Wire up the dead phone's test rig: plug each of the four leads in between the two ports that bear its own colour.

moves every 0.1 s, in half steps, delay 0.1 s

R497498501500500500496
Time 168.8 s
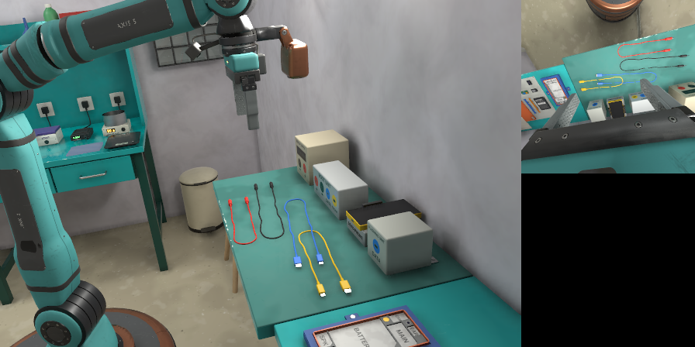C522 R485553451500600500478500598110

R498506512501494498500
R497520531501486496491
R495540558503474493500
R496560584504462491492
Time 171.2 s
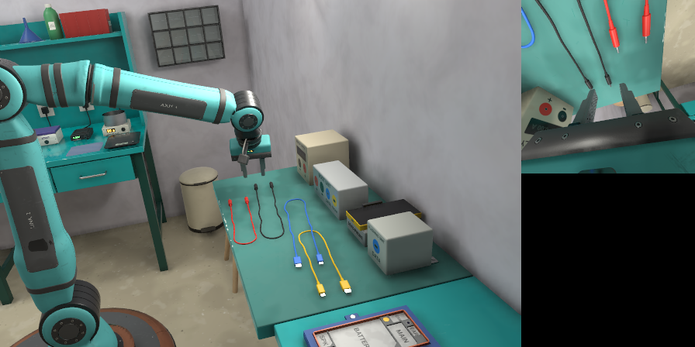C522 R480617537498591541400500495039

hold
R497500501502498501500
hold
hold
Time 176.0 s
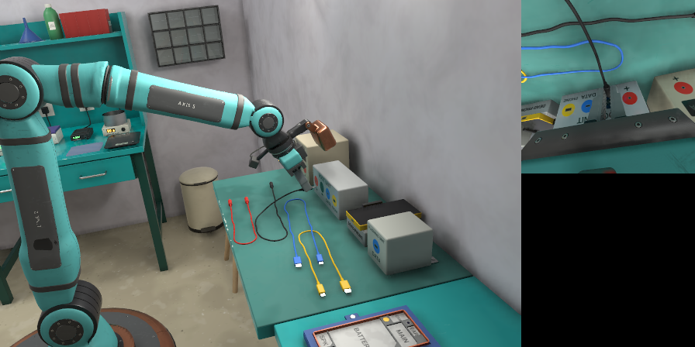C522 R517619509541591510478500598009

hold
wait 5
R504498495
R510498491
R514498490
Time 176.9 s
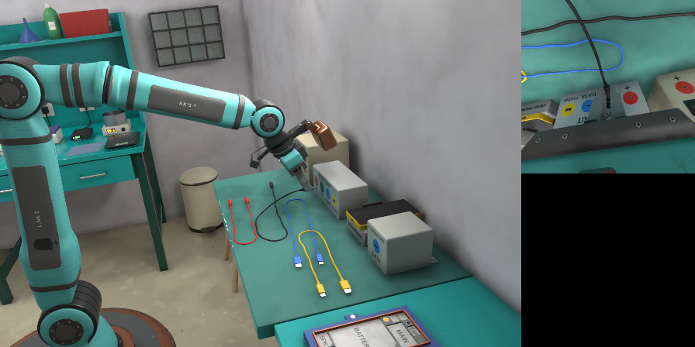C522 R518619508541591510478500598009

R515498495
R517498500
R518498503
R522498504
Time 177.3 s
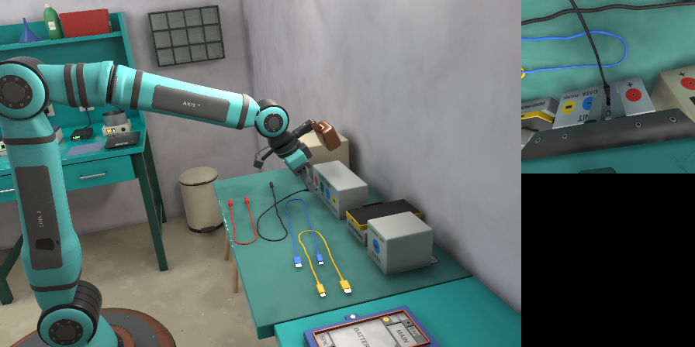C522 R520619508541591510478500598009

R524498505
R524496505
R522496504
R519498505
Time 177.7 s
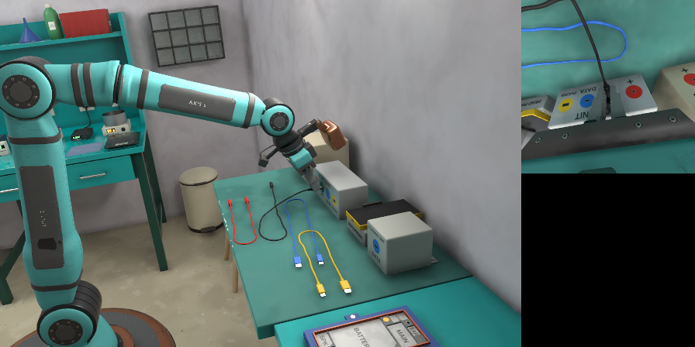C522 R523619508539591509478500597009

hold
R512498502
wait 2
R506498502
R500498500
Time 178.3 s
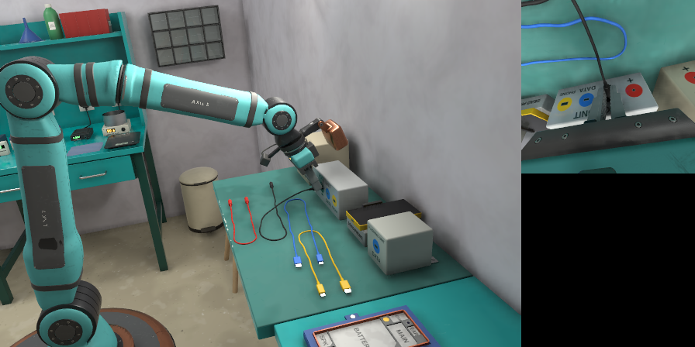C522 R523619508539592509478500598009

R498498499
R496498499
hold
R496498499
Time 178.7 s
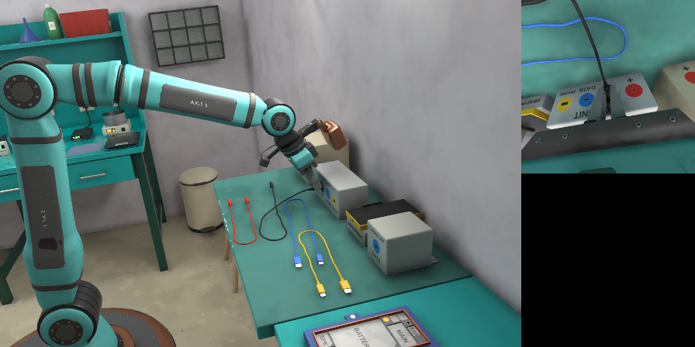C522 R523619508541591510478500598009

hold
hold
R496498499500500500515
hold
hold
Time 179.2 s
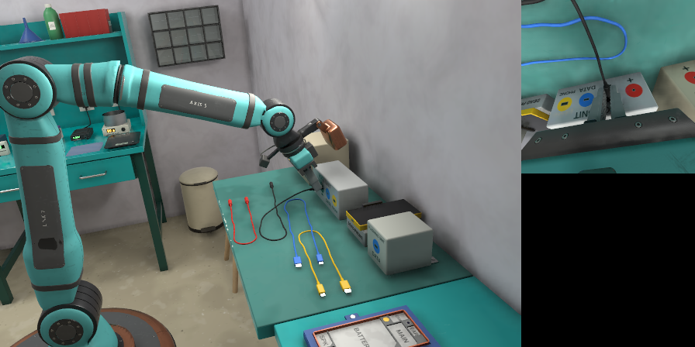C522 R523619508541591510478500598024

hold
hold
hold
R490476498500496500500
R477456498500486500500
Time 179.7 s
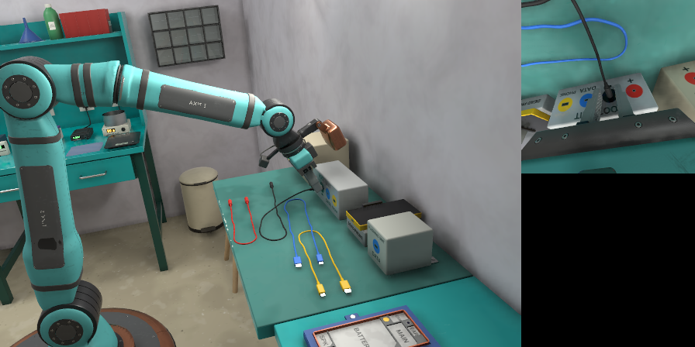C522 R523619508541591510477500597024

R455444500500468500500
R433448503500450500505
R418464508500436500500
R411478509501428498506
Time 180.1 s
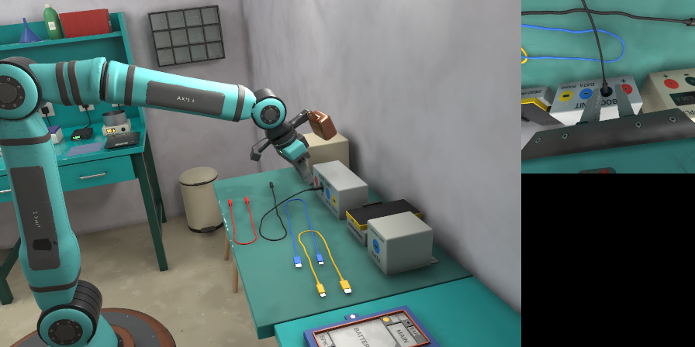C522 R516612508538591517460500592029

R406490512500424500500
R403496513500422500503
R403498513500422500500
R402498510502422501500
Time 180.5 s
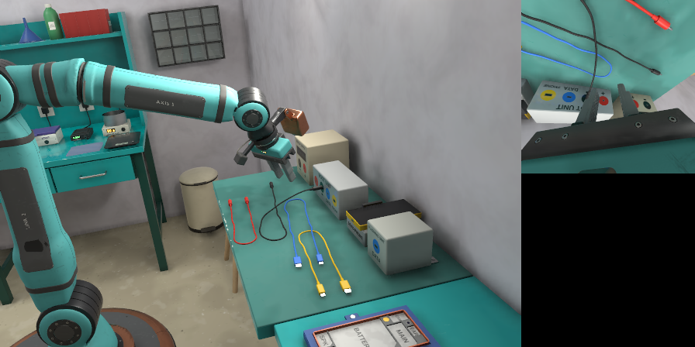C522 R499610510527591532423501564034

R402498510502422501500
R402498510502422501505
R404504511501422503500
R410510511499424502500
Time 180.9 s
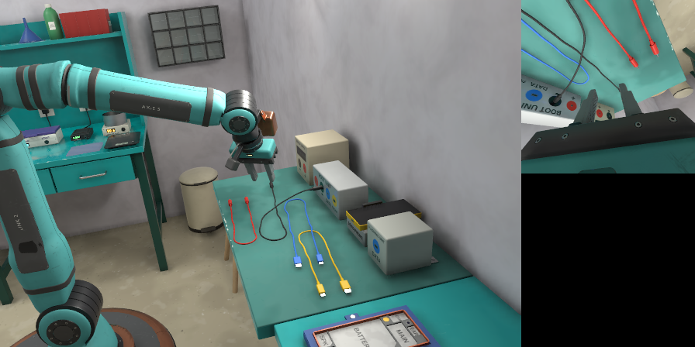C522 R484610512512591541403501526039

R429522512499434502500
R450532513501446503500
R470534512501462503500
R484526509501474503500
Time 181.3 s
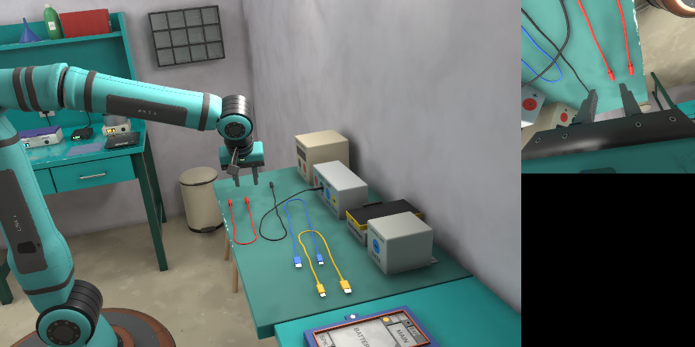C522 R475615514498591542400500494039

R492516505500486500500
R495508502
hold
R497500501500498500500
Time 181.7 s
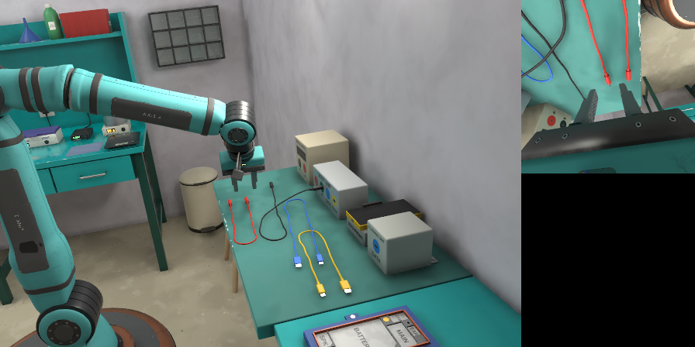C522 R474617515495591542401500487039

hold
hold
hold
R497518507500500500490
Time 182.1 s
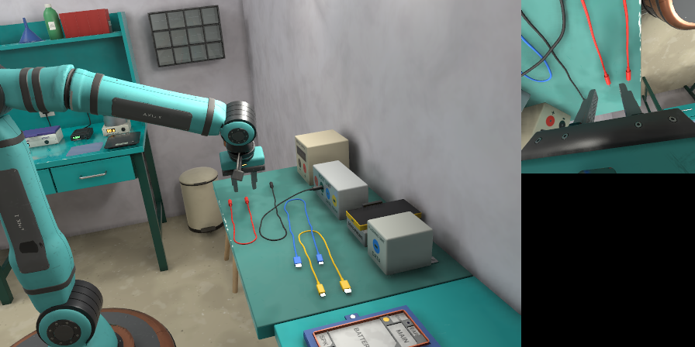C522 R474617515494591542401500487039

R498536516500500500482
R497554525
R496558526500498500500
R496550522
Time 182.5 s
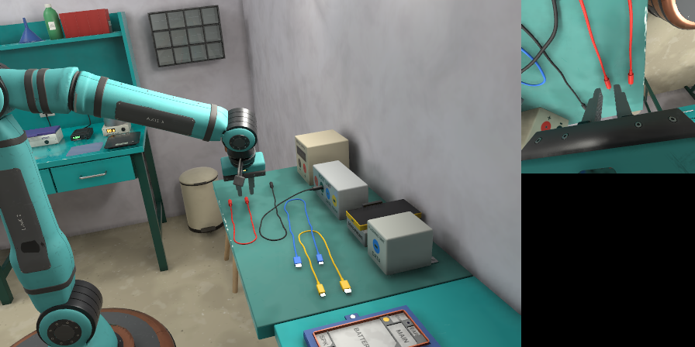C522 R474623517494591542401500487021

R496536516
hold
R497506503
hold
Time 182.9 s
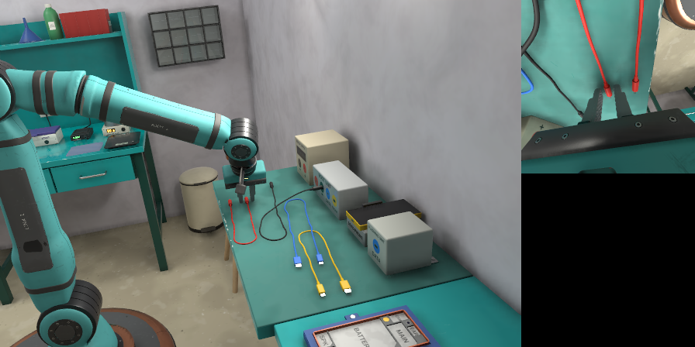C522 R473629520494591542401500486021

R498500499500500500478
hold
hold
hold
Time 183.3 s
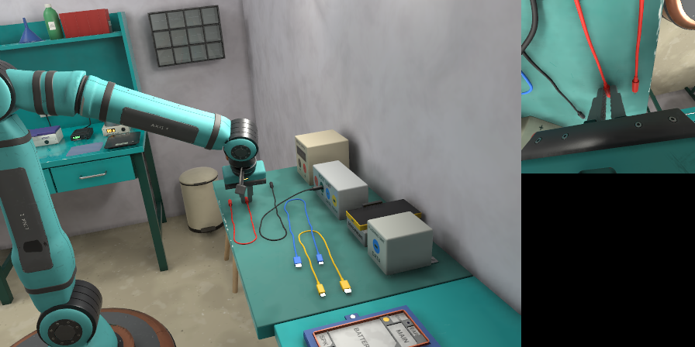C522 R473629520494591542401500486009

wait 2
R500476500500506500500
R500450500500512500500
R504414501500522500500
R511394500500532500500
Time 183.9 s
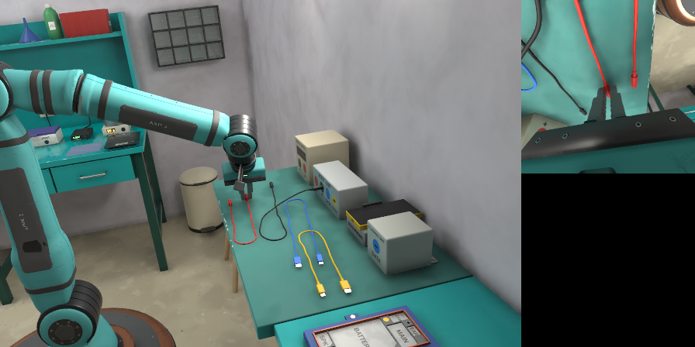C522 R474623520496591542400500491009

R530406500500548500500
R547432500501562498500
R562464500501570498500
R571482499501574498500
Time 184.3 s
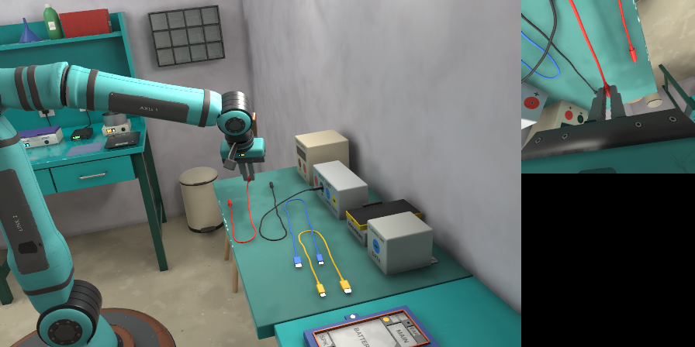C522 R480611520509591541402499521009

R574492498501576498500
R574496498501578498500
R574498498499578497500
R572498497499578497500
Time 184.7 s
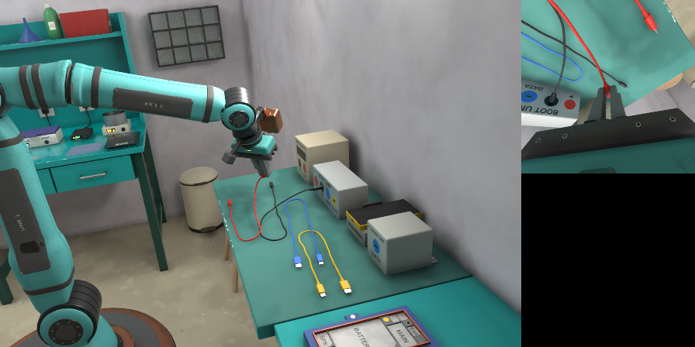C522 R492610520525591534420499560009

R572498495499578497500
R572500495501578498500
R572508497501574498500
R572518497501568498500
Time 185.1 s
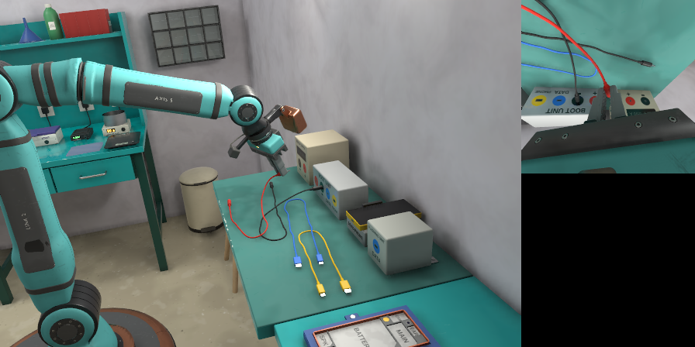C522 R504611519537591521452499588009

R562534500498554499500
R550544504498538499500
R533540504498524499500
R521530501501514498500
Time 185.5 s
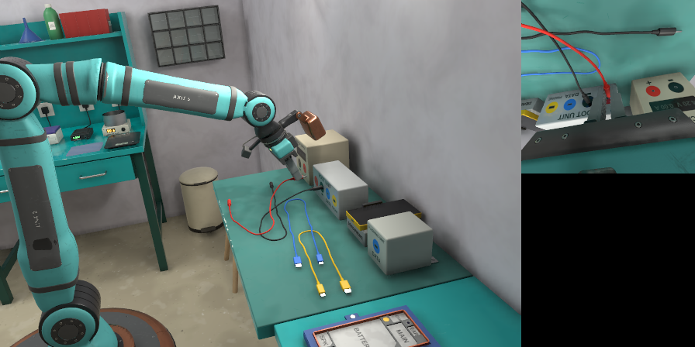C522 R512616519540591511474500597009

R510518502
R504508500
hold
hold
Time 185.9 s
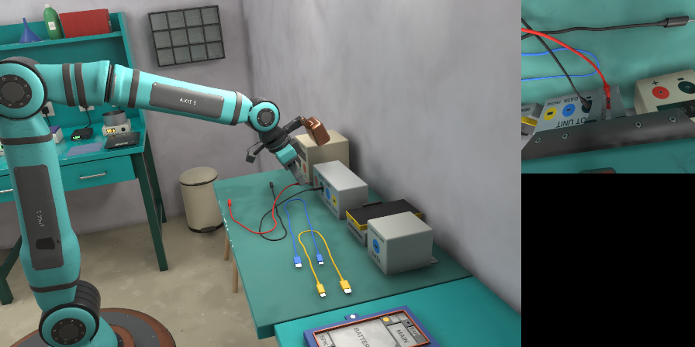C522 R514620519541591509478500598009

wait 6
R507496494
R512496490
R518496492
R520496497
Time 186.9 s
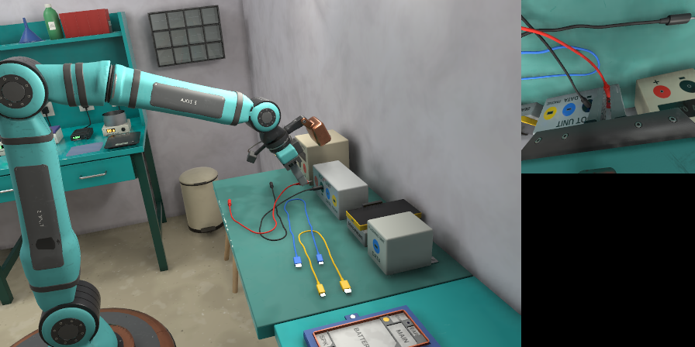C522 R516619519541591509478500598009

R523498502
R526498504
R528498504
R528496506
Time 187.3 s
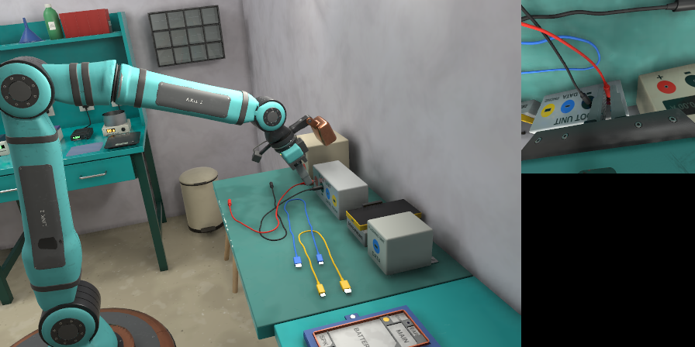C522 R519619519541591509478500598009

R522498504
hold
hold
hold
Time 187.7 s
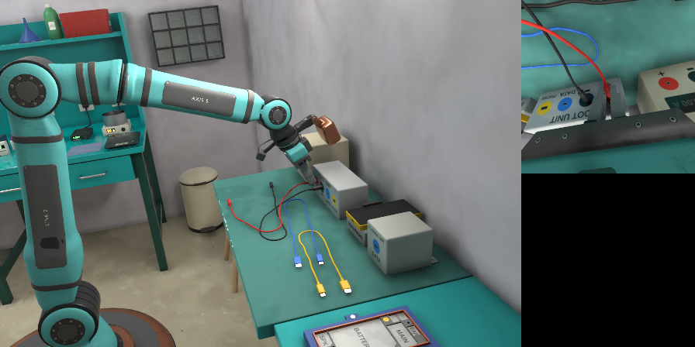C522 R521619519539592509479500598009

R506498500
R500498500
R498498499
R496498499
hold
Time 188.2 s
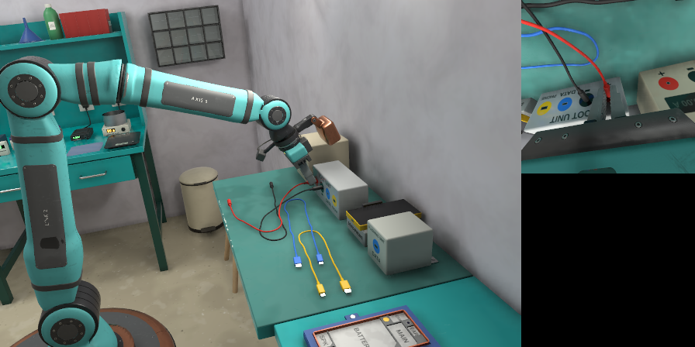C522 R521619519540591509479500598009

hold
R496498499500500500515
hold
hold
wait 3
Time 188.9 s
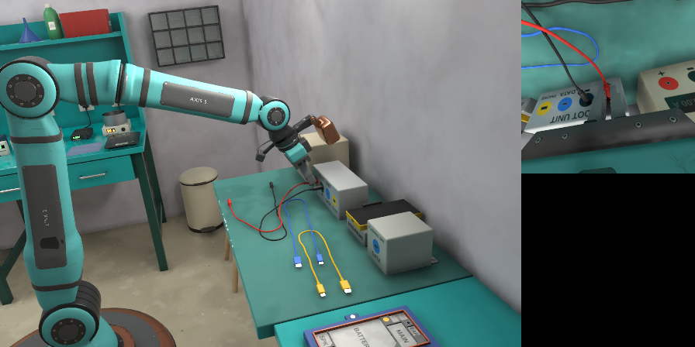C522 R521619519541591509479500598009

hold
hold
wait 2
R491476496500506500500
R483456489500514500500
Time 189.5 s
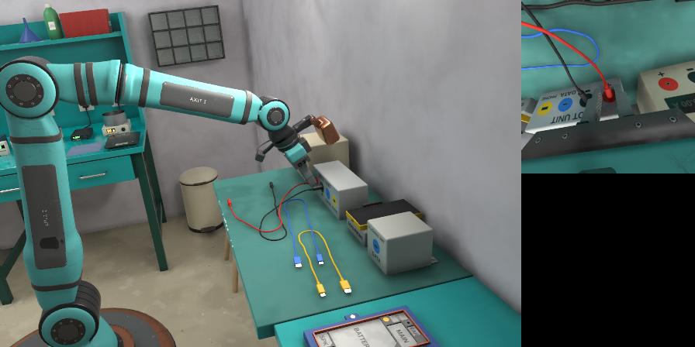C522 R520619519541591509479500598024

R476444457499530497500
R476446421499546497503
R481462386500558500500
R487480365500562500500
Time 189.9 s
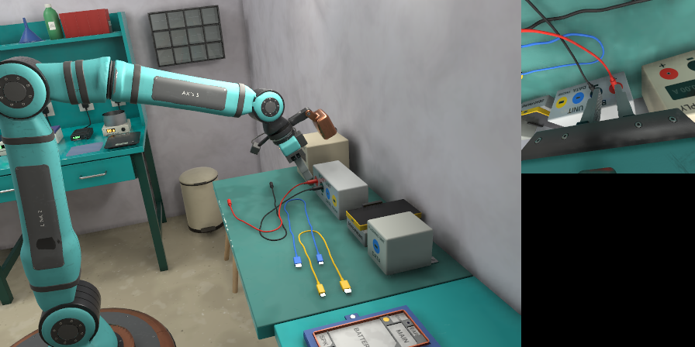C522 R517612512543591502496500600027

R489492353500564500500
R490496349498566499504
R491498347498566499500
R491498347498566499500
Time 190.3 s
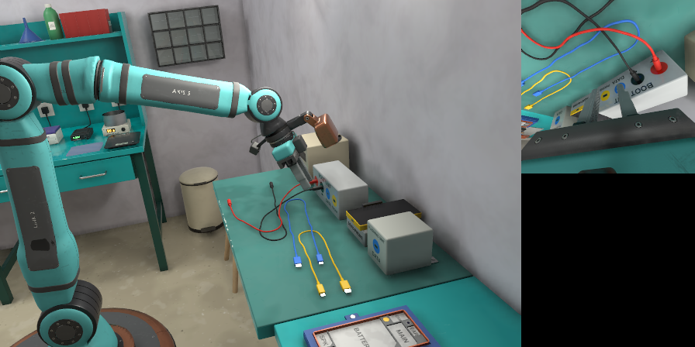C522 R516610492541591490526499597031

R491498347498566499500
R489498348497566501504
R489496348497566501500
R488498350497566501500
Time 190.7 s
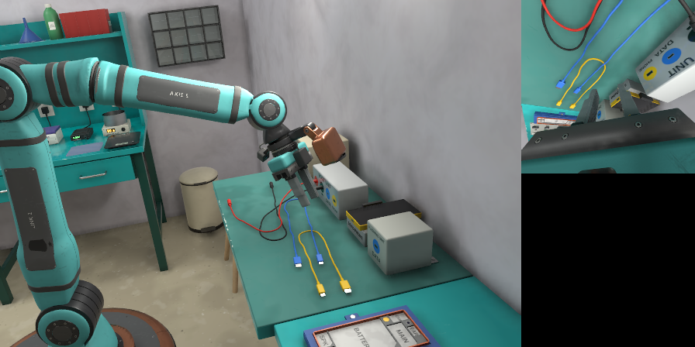C522 R515610468535591476559499581035

R488498350497568501500
R488500350498568499504
R487502352498568499500
R487508358498566499500
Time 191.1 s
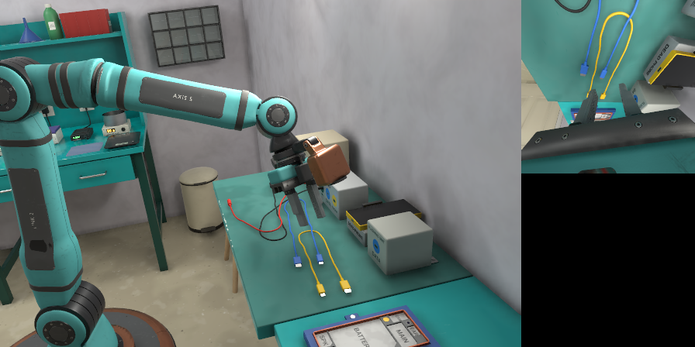C522 R513610441521591464586500550039

R489522382497562501500
R492532414497554501500
R494534447497540501500
R496528471497526501500
